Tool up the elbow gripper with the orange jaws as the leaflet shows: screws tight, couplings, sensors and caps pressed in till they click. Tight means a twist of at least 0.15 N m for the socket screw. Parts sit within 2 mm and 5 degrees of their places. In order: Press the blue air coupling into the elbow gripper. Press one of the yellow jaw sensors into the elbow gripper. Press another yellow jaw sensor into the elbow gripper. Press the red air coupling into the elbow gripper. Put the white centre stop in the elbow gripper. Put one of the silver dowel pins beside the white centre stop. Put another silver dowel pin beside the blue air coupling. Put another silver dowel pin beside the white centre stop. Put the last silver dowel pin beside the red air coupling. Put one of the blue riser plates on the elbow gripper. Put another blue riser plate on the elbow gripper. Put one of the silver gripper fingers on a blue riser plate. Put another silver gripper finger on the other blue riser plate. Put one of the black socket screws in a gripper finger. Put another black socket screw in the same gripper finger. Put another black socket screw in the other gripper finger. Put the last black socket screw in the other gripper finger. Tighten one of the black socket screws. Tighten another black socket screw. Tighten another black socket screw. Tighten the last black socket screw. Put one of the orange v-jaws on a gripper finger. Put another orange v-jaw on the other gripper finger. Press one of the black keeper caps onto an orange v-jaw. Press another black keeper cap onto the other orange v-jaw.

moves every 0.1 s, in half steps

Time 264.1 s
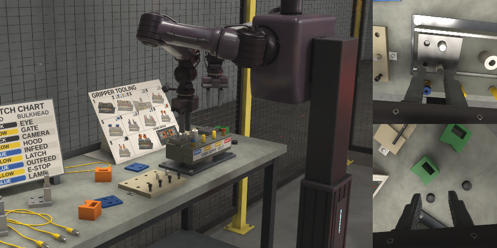C515 R532626811500600500599500512038e600529796 L500629720500600500560500580025e475530657

L462498428500482500500
L453512412500474500500
L449520404500468500500e491508408
L451526404500464500500
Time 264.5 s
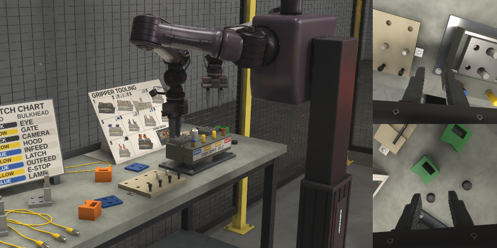C515 R532626811500600500599500512038e600529796 L491631705500600501547499588028e472531637

L452530408500464500500
L456538415498468500500
L462546424498474500500
L472548445500480500500
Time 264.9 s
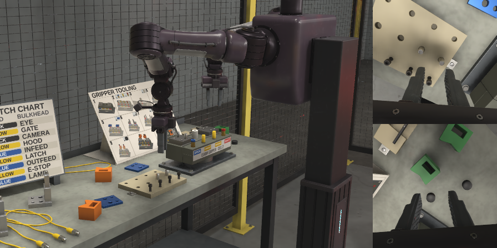C515 R532625811500600500599500512038e600529796 L479640684500600500521500598028e473536619

L480548463500486502500
L490540480500492502500
L498530490
L502514498
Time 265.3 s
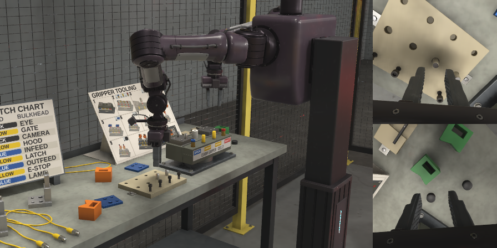C515 R532625811500600500599500512038e600529796 L476649679500600500514500599028e474541615

L502502500
hold
hold
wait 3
L502498502
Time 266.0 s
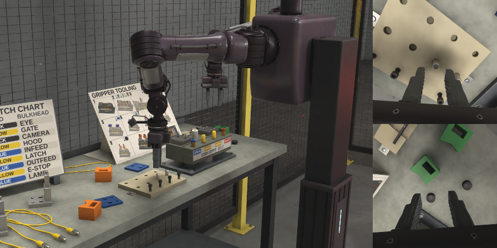C515 R532625811500600500599500512038e600529796 L476650679500600500514500599028e474541615

hold
hold
L502502498
L504514497
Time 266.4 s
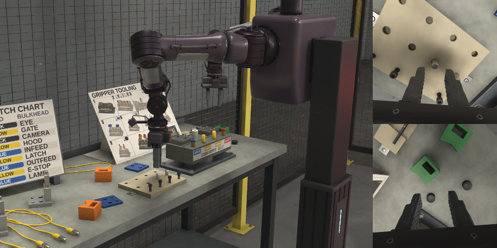C515 R532625811500600500599500512038e600529796 L476650679500600500514500599028e474541616

L504528499
L504538499
L502540500
L502534498
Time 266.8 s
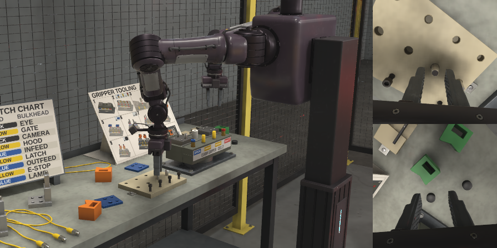C515 R532625811500600500599500512038e600529796 L477658679500600500514500599028e473545618

L502524498500500500500
L502510500
hold
hold
L502498498500500500471
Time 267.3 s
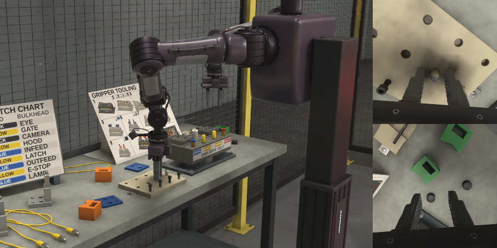C515 R532625811500600500599500512038e600529796 L477661679500600500514500599028e473546620

L502500498
hold
hold
hold
hold
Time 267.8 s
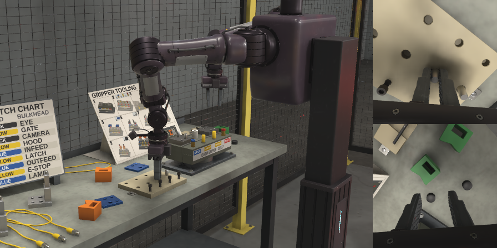C515 R532625811500600500599500512038e600529796 L477661679500600500514500599011e473546620

hold
hold
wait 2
L502478500
L502456502
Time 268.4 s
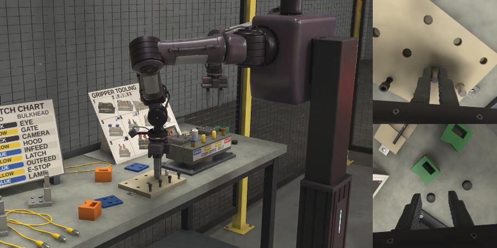C515 R532626811500600500599500512038e600529796 L477658679500600500514500599010e473545619

L508434509500506500500
L512418520500512500500
L523412542500516500500e494458530
L534416562498520500500e489460555
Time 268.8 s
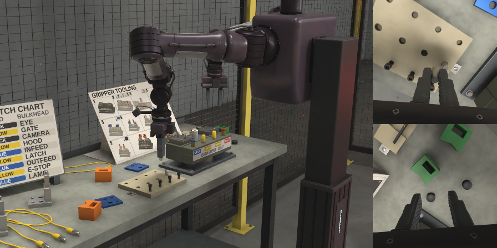C515 R532625811500600500599500512038e600529796 L480640686500600501523499597010e473538619

L543428579498524500500e489468576
L549442588500526498500e492474590
L550452594500526500500e499474602
L553464595500528500500
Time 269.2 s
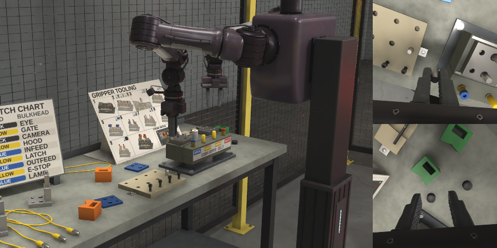C515 R532626811500600500599500512038e600529796 L491628706500600500542500591010e472531638

L553472597500530500500e517478611
L553476599502530500500e527470611
L553482597502528500500e537476609
L553486597500528500500
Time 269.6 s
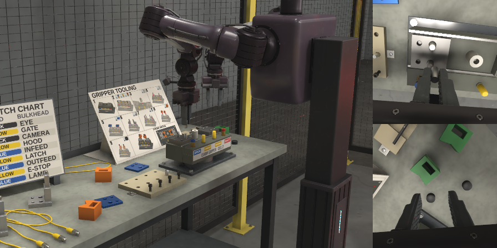C515 R532626811500600500599500512038e600529796 L502624728500600499562500579010e478526662

L553488599500528500500
L553492599502526500500
L550502594502522500500
L547512586502518500500
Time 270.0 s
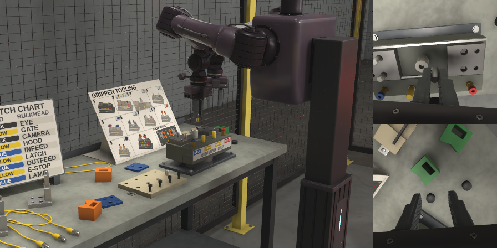C515 R532626811500600500599500512038e600529796 L514624751500600499575500566010e490527683

L539522569502514500500
L527530550502510502500
L514532528502506502500
L506528509
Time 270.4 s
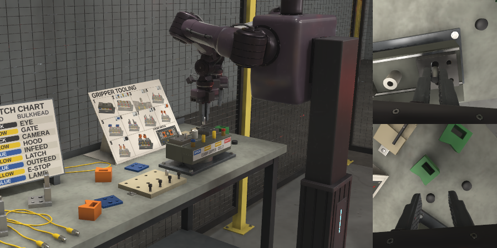C515 R532626812500600500599500512038e600529796 L519630761500600500580500561010e500532694

L502516500
hold
hold
hold
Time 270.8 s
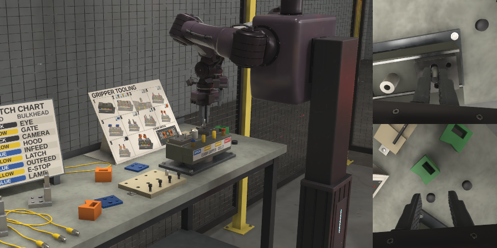C515 R532625811500600500599500512038e600529796 L519632761500600500580500561010e501533695

hold
hold
L499498494
hold
